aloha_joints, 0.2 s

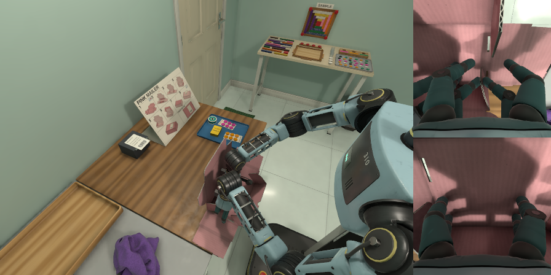R joints 47 13 -75 73 48 -81 -30, 449 -28 775, 0 -1 -100, 3 100 -1, 112, tips 18 -66 132, 19 66 131, -19 66 131, -19 -66 131. L joints 18 10 -34 94 18 -102 -57, 430 98 810, 1 0 -100, 3 100 0, 48, tips 18 44 131, 19 -19 131, -19 -7 129, -19 7 129. Torso joints 754. Base. Camera 343 461 1636, 29 -62 -72, -90 -43 0
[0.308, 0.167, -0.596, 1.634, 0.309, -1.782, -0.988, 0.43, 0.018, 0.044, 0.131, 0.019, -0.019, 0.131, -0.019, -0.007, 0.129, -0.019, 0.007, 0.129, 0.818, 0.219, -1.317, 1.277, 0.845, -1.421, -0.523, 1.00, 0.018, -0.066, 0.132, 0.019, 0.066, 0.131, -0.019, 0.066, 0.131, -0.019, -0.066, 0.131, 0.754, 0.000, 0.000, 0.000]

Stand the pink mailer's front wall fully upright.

[0.310, 0.165, -0.597, 1.610, 0.313, -1.769, -0.994, 0.42, 0.018, 0.044, 0.132, 0.019, -0.019, 0.131, -0.019, 0.005, 0.124, -0.019, -0.004, 0.123, 0.815, 0.198, -1.330, 1.236, 0.835, -1.417, -0.527, 0.90, 0.018, -0.063, 0.133, 0.019, 0.058, 0.134, -0.019, 0.060, 0.134, -0.019, -0.064, 0.132, 0.753, 0.000, 0.000, 0.000]
